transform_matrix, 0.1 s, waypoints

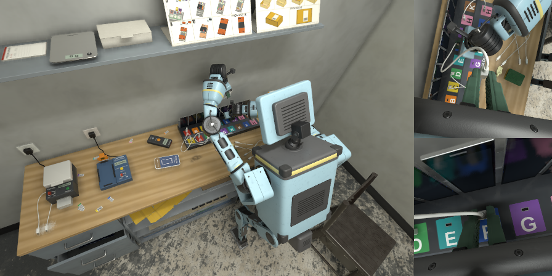R 704 9 872, 54 1 -84, 0 -100 -1, 12. L 601 105 1206, -1 -42 -91, -100 0 1, 10. Base. Camera -238 676 2036, 54 -30 -78, -40 -91 6
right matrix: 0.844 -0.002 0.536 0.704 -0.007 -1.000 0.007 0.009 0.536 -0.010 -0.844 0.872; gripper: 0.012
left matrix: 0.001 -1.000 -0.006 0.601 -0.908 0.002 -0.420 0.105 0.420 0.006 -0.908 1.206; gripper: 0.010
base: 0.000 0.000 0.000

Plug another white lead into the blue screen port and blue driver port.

right matrix: 0.849 -0.002 0.528 0.704 -0.005 -1.000 0.005 0.007 0.528 -0.007 -0.849 0.867; gripper: 0.000
left matrix: 0.001 -1.000 -0.007 0.601 -0.908 0.002 -0.420 0.105 0.420 0.006 -0.908 1.206; gripper: 0.000
